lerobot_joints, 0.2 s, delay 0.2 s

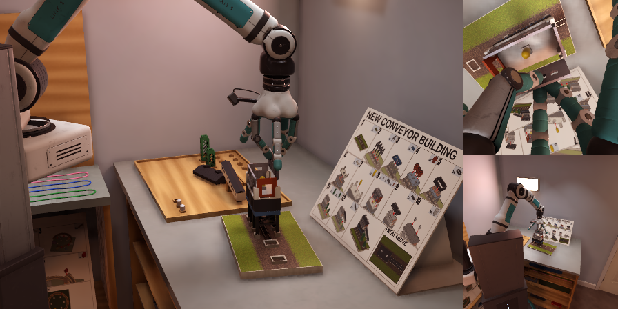R joints 53 31 96 2 55 -16, 394 -439 195, -1 5 -100, 78 -63 -3, 4, tips 0 -9 146, 102 -33 138, 7 9 147, -6 6 146, -106 -35 135. Torso joints 763. Base. Camera -912 -1141 661, 81 50 -30, 52 -85 -2
{"j1.pos": 53.4, "j2.pos": 31.2, "j3.pos": 96.3, "j4.pos": 1.6, "j5.pos": 54.8, "j6.pos": -15.5, "grip.pos": 2, "thumb_x.pos": 0.0, "thumb_y.pos": -9.2, "thumb_z.pos": 146.2, "index_x.pos": 102.0, "index_y.pos": -33.0, "index_z.pos": 137.9, "middle_x.pos": 7.3, "middle_y.pos": 9.2, "middle_z.pos": 146.8, "ring_x.pos": -5.7, "ring_y.pos": 6.0, "ring_z.pos": 146.3, "little_x.pos": -106.4, "little_y.pos": -34.8, "little_z.pos": 135.0, "t1.pos": 762.6, "forward.pos": 0.0, "left.pos": 0.0, "turn_left.pos": 0.0}

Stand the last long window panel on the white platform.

{"j1.pos": 53.4, "j2.pos": 31.4, "j3.pos": 96.5, "j4.pos": 1.4, "j5.pos": 54.4, "j6.pos": -15.4, "grip.pos": 0, "thumb_x.pos": 0.0, "thumb_y.pos": -6.6, "thumb_z.pos": 144.9, "index_x.pos": 101.7, "index_y.pos": -32.8, "index_z.pos": 138.1, "middle_x.pos": 5.4, "middle_y.pos": 7.0, "middle_z.pos": 145.5, "ring_x.pos": -3.0, "ring_y.pos": 3.9, "ring_z.pos": 144.4, "little_x.pos": -107.4, "little_y.pos": -35.0, "little_z.pos": 134.5, "t1.pos": 762.6, "forward.pos": 0.1, "left.pos": 0.0, "turn_left.pos": 0.0}
